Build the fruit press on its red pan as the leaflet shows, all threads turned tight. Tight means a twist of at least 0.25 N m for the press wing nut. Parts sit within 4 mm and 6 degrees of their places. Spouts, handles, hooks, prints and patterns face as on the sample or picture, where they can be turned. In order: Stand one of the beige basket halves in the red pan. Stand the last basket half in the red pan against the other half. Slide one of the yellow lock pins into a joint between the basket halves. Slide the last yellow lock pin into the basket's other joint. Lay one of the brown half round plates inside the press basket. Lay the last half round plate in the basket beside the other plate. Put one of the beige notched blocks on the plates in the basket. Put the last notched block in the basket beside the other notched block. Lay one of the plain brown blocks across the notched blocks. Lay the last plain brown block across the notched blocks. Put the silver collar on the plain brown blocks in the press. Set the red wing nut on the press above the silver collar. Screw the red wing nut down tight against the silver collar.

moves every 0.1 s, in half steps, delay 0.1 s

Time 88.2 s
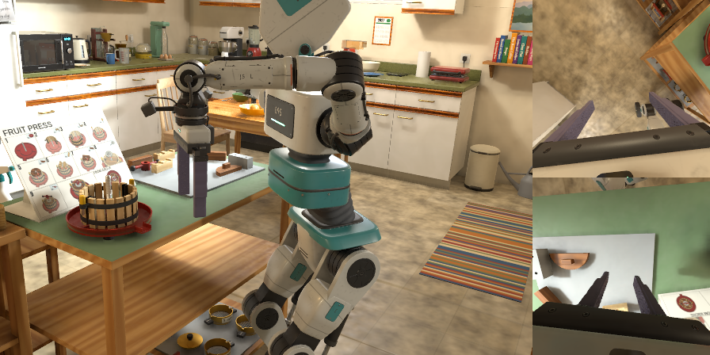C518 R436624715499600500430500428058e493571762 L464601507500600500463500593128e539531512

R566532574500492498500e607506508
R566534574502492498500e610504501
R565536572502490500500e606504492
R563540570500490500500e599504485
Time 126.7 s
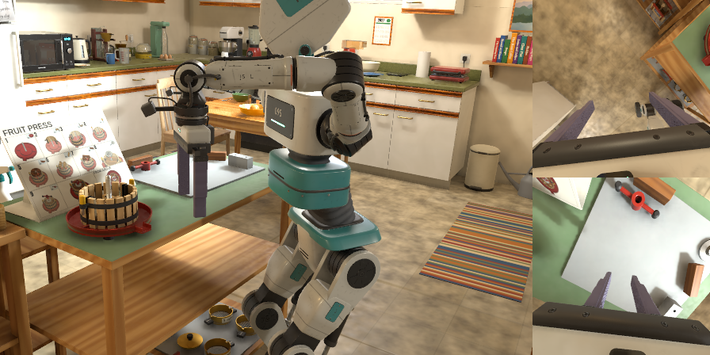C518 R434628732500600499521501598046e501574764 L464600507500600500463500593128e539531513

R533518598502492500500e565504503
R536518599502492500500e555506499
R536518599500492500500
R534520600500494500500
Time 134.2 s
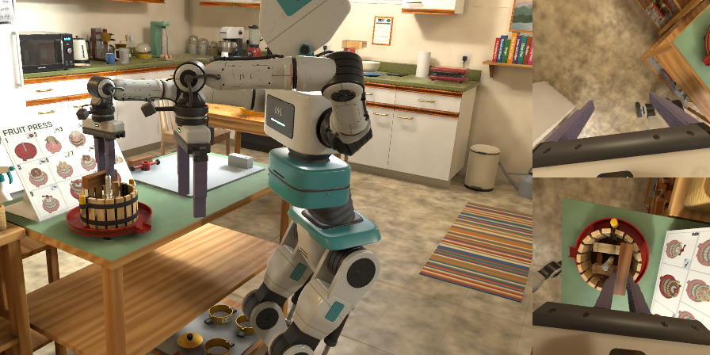C518 R383625621500600499414500552025e435566675 L464601507500600500463500593128e539531512

hold
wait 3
R507502493502498500500
R514508487
R512524488502498502500
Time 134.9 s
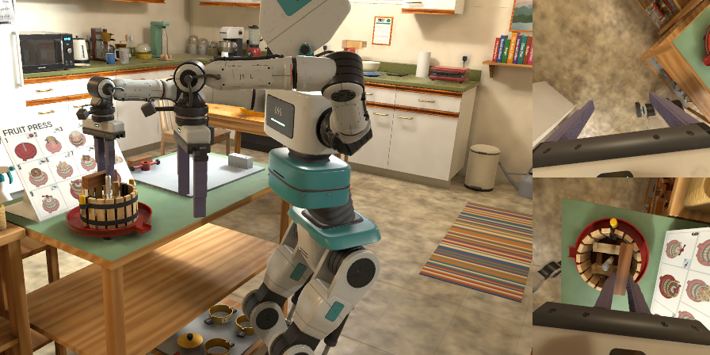C518 R384625621500600500414500551025e435566675 L464601507500600500463500593128e539531512

R503540495
R500540500
R500532500
R500516500498500500500
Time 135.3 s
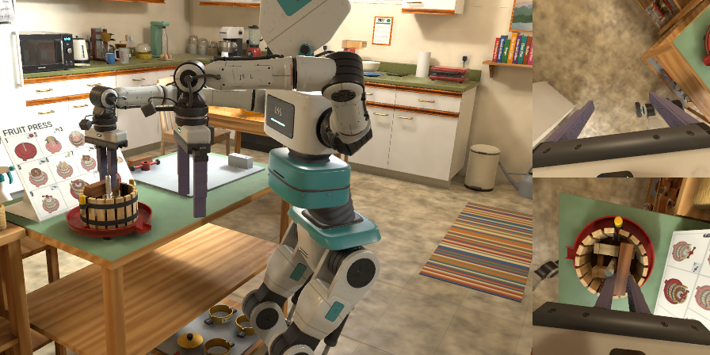C518 R385632619499600501414499550025e435570675 L463601507500600500463500593128e539531512

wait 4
R500500500
hold
hold
R500504500
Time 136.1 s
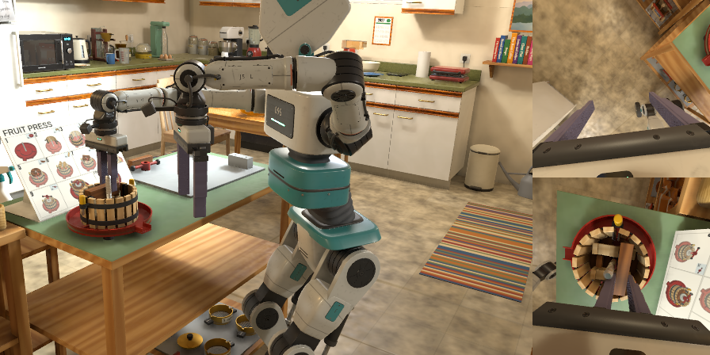C518 R385635620499600500414499550025e435571676 L464601507500600500463500593128e539531512

R500510500
R500512500
R500510500
R500506500
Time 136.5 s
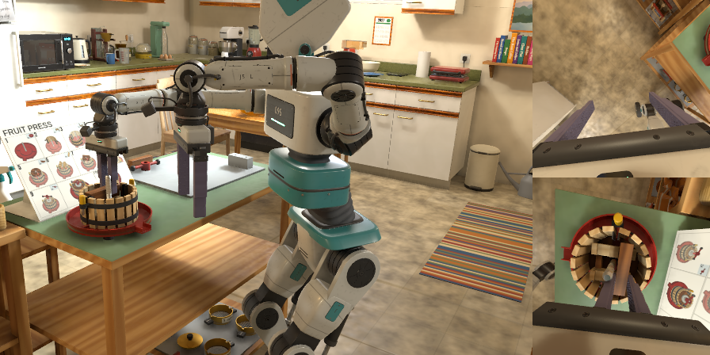C518 R385637619499600500414499550025e435572676 L464601507500600500463500593128e539531512

hold
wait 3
R500500500500500498510
R500500500500500498507
R500500500500500500500
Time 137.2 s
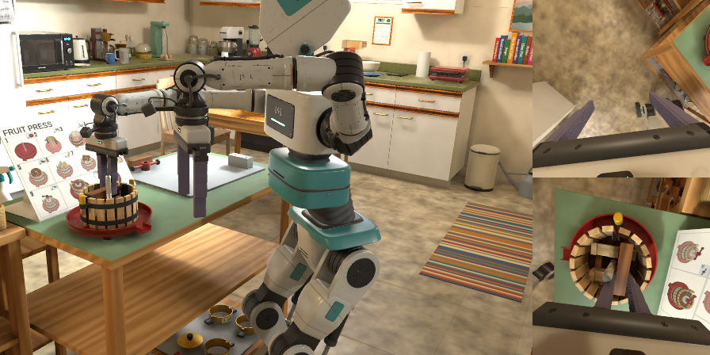C518 R385637619500600500414500550025e435572676 L464601507500600500463500593128e539531512

hold
hold
hold
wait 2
R500490500
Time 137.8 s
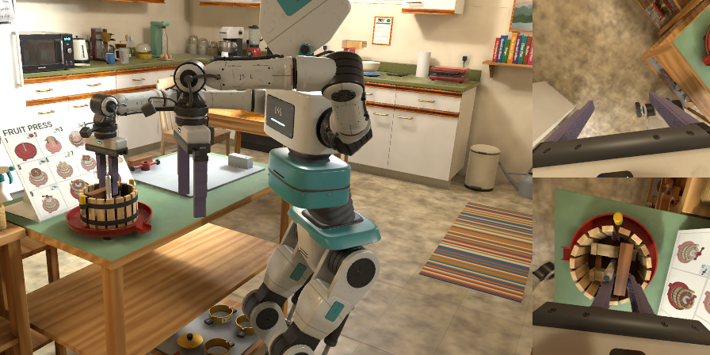C518 R385637619500600500414500550032e435572676 L464601507500600500463500593128e539531512

R500474500
R500452498
R500436498
R500430500
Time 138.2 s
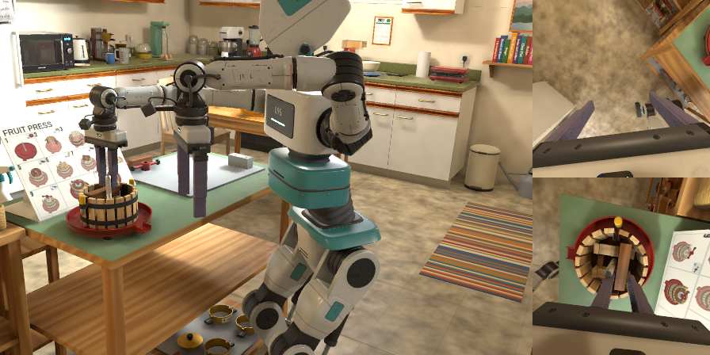C518 R385630619500600500414500550032e435569676 L464601507500600500463500593128e539531512

R502432500
R502448500
R500468500
R500486500
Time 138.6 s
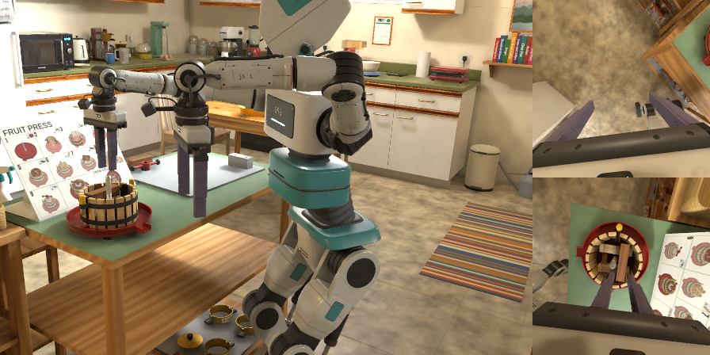C518 R385617619500600500414500550032e436562674 L464601507500600500463500593128e539531512

R500494500
hold
hold
B500500501
B500500512
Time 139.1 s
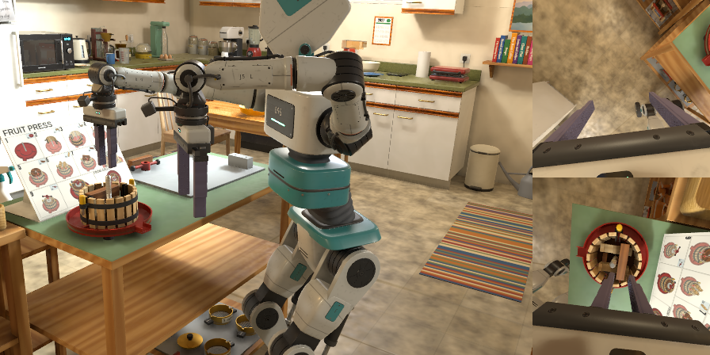C518 R385615619500600500414500550032e436561673 L464601507500600500463500593128e539531512

B500500529
R501500496 L504500497 B500500544
B500500550
B500500545
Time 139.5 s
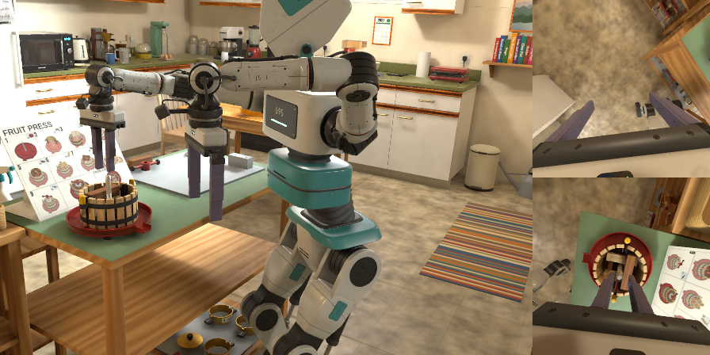C518 R387615607500600500410500544032e434561664 L474601501500600500456500590128e548531512

B500500531
L498500502
R498500504 L496500502
hold
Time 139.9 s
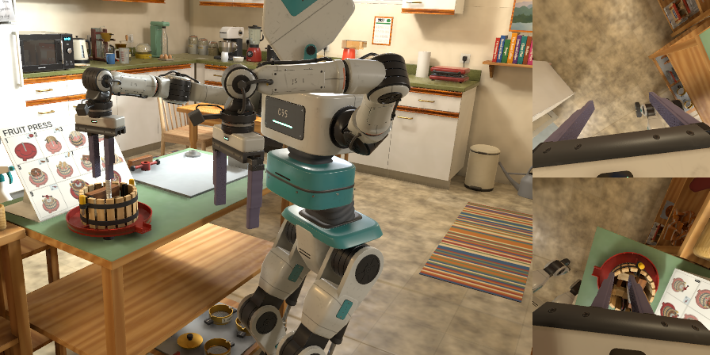C518 R391615591500600500406500535032e431561653 L488601495500600500447500585128e561531513

hold
hold
hold
hold
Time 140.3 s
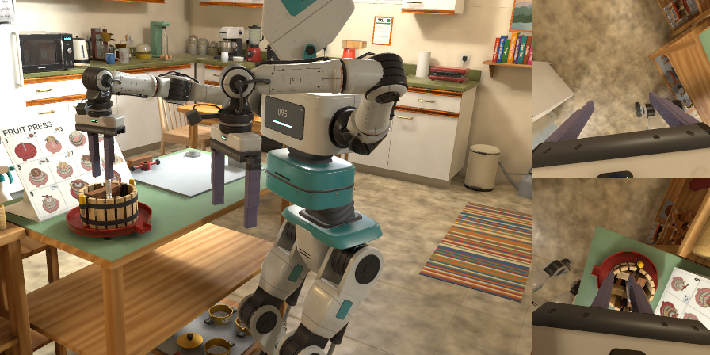C518 R390615592500600500406500535032e431561654 L487601495500600500448500585128e560531513

R500496512
R498490530
R496492556500502500500
R496496580500504500500
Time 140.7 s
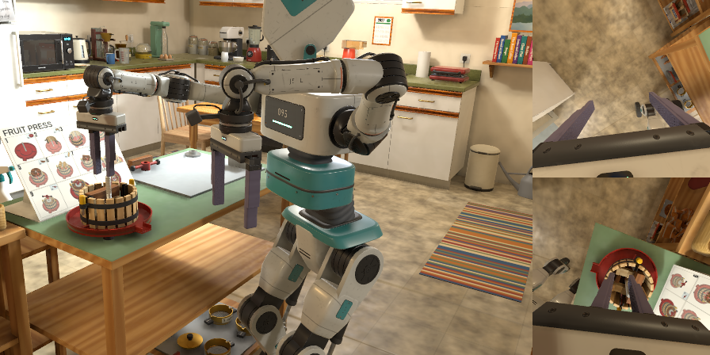C518 R390614597500600500406500535032e430561658 L487601495500600500448500585128e560531513

R494502598500504500500
R494506604500504498514
R496508596500504498500
R496506584
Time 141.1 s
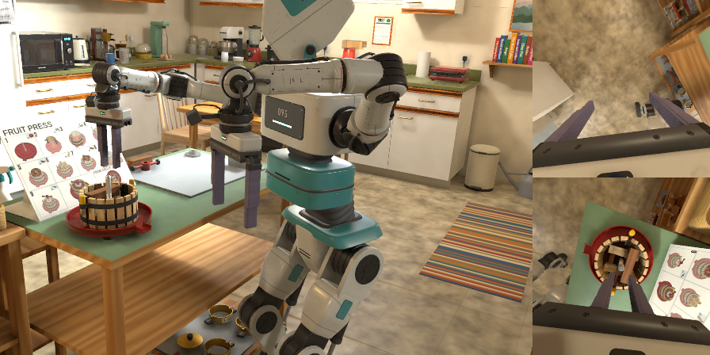C518 R389615618500600500408500538032e427563679 L487601495500600500448500585128e560531513

R496504564502502498500
R498504546502502498500
R498504534500502500500
R498504532500502500500
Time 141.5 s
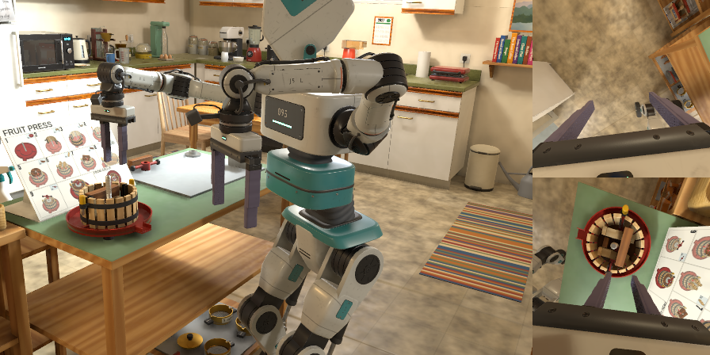C518 R388616631500600500408500540046e427564692 L487601495500600500448500585128e560531513

R498504532
R498504532
R498502530
R498502532500502500500
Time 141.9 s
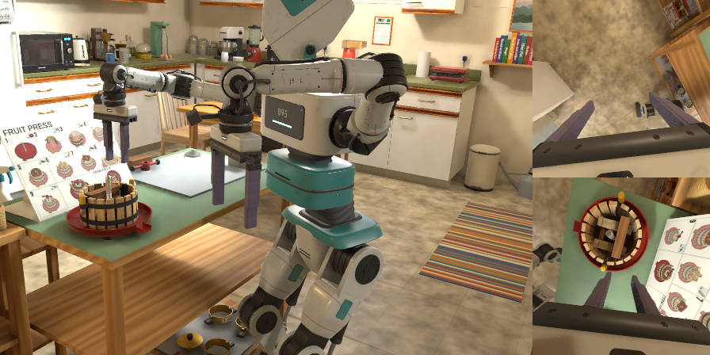C518 R388617638500600500408500540046e428565699 L487601495500600500448500585128e560531513

R498504536
R498506542500502500500
R496508562
R494510582500504500500
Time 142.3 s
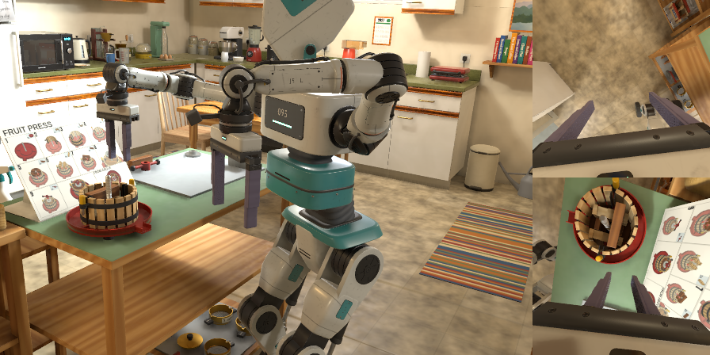C518 R387618647500600500409500541046e430566705 L487601495500600500448500585128e560531513

R494512598
R494514606502504498500
R494514606502504498500
R494516606500504500500
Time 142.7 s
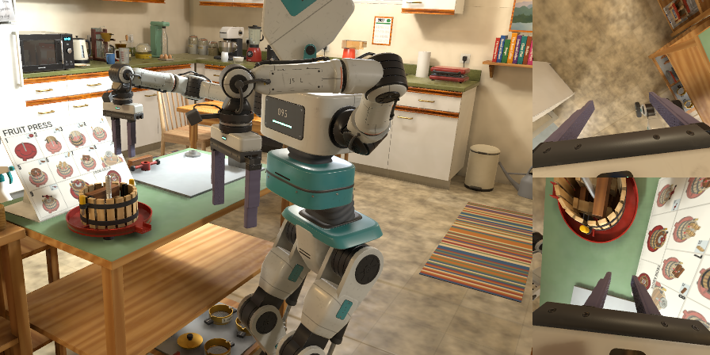C518 R386620669500600500410500544046e436569719 L487601495500600500448500585128e560531513

R494516608500504500500
R494518608502504500500
R494518606502504500500
R494518604500504500500
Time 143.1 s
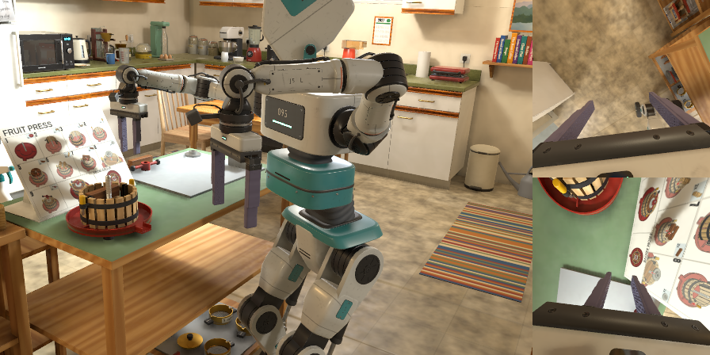C518 R385624692500600500412500547046e445571732 L487601495500600500448500585128e560531513

R494520606500506500500
R494520606
R494520606502504500500
R494522606502504500500
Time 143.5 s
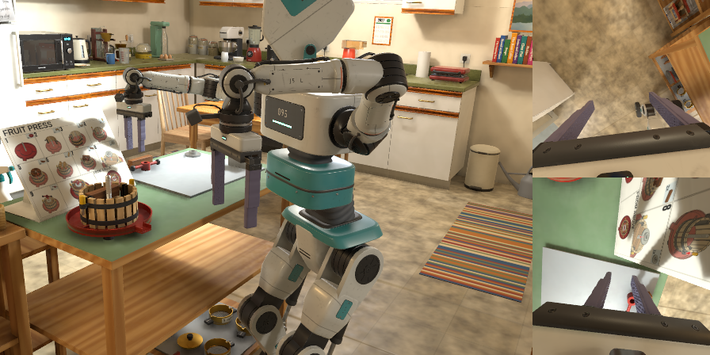C518 R383628716500600500413500549046e453572739 L487601495500600500448500585128e560531513

R494524606500504500500
R492526604500504500500
R494528604502504500500
R494530600502504502500
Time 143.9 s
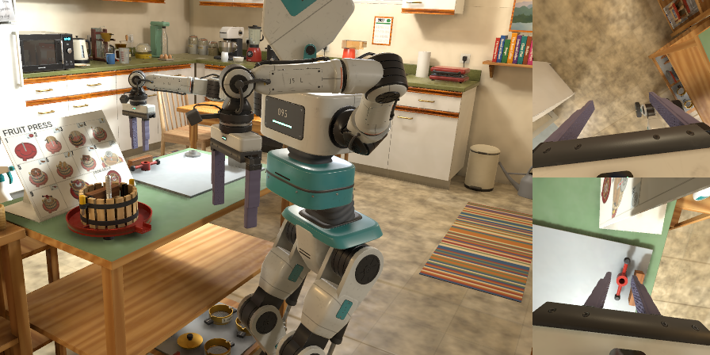C518 R382634739501600499415501552046e456573742 L487601495500600500448500585128e560531513

R494534594502504502500
R494536580
R496532554502502500500
R496526528
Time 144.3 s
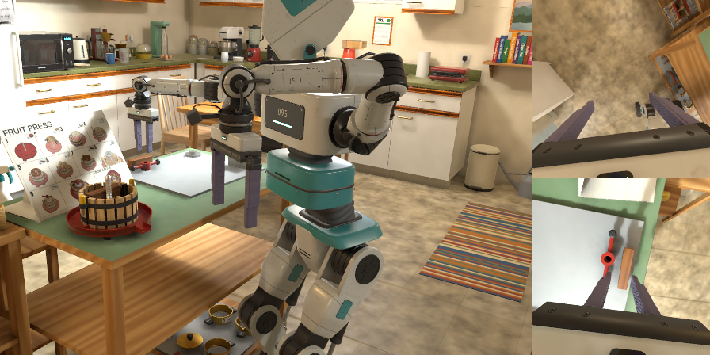C518 R381641758500600500416501554046e454574740 L487601495500600500448500585128e560531513

R498514510
hold
R500500500
hold
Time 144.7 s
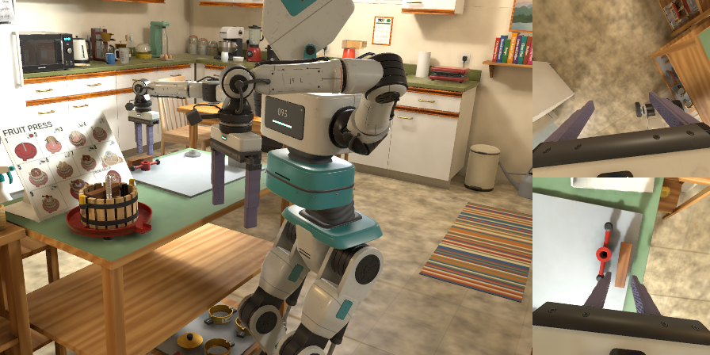C518 R381644760500600500416500555046e453574739 L487601495500600500448500585128e560531513

hold
R498508500
R498518500498502502500
R498528498
R500532500
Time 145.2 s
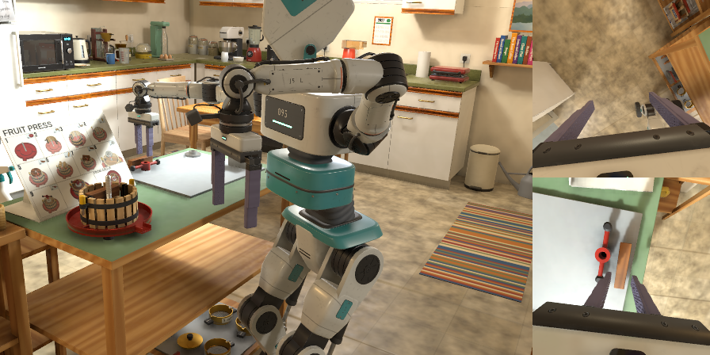C518 R381646760500600500416500555046e453575739 L487601495500600500448500585128e560531513

R500528500
R500518500
R500508500
hold
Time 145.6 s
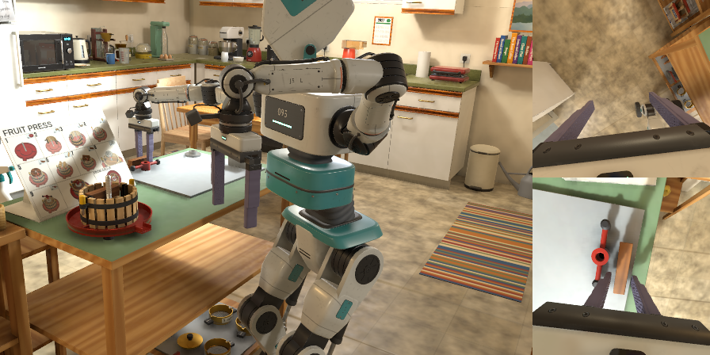C518 R381652760500600499417500555046e452576739 L487601495500600500448500585128e560531513

R500500500
R500500500500500500460
R500500500500500500460
R500500500500500500460
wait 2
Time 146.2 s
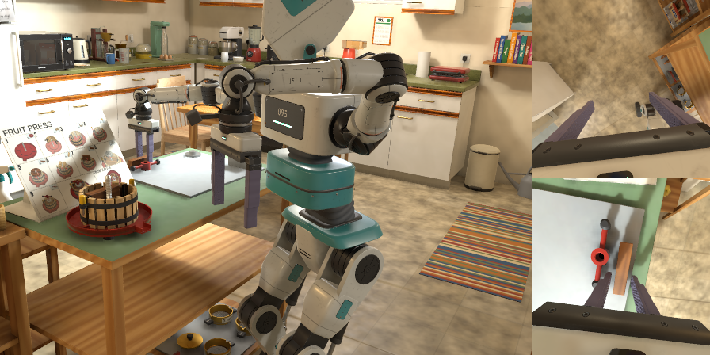C518 R381652760499600499417500555035e452576739 L487601495500600500448500585128e560531513

R500500500500500500474
hold
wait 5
R500486500
R500470498
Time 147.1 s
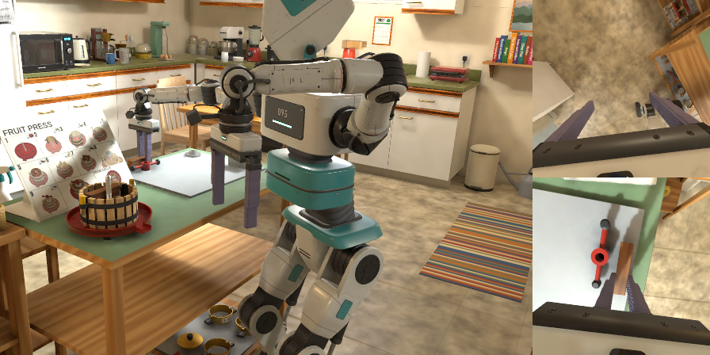C518 R381652760500600499417500555025e452576739 L487601495500600500448500585128e560531513

R504452486
R510438470
R518438444
R526448420
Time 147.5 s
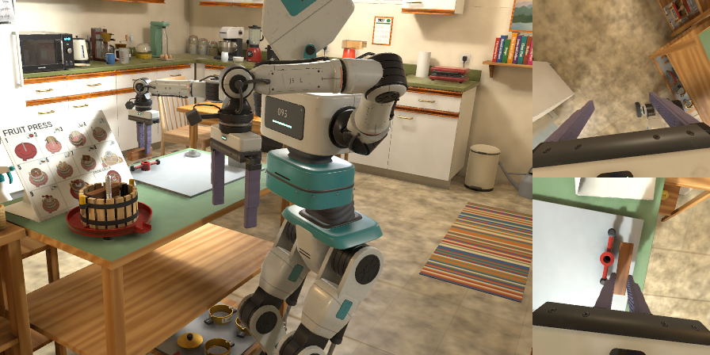C518 R382641756499600500417499555025e455574741 L487601495500600500448500585128e560531513

R528456408
R526462404
R526468402498498498500
R526472400
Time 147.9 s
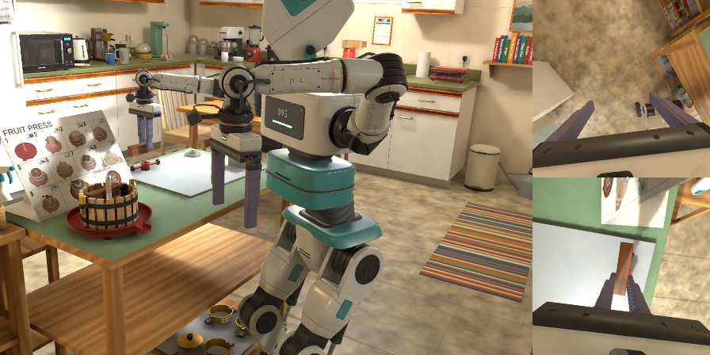C518 R388631736499600500417499555025e462572746 L487601495500600500448500585128e560531513

R524474398
R520476396
R520476396
R518478398
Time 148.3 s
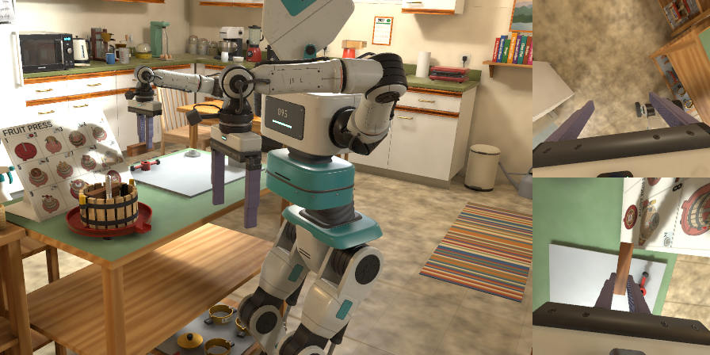C518 R393625713499600500416499555025e461572745 L487601495500600500448500585128e560531513

R516478398498498500500
R516480398
R514480396e458494462 Le500500500
R512482396
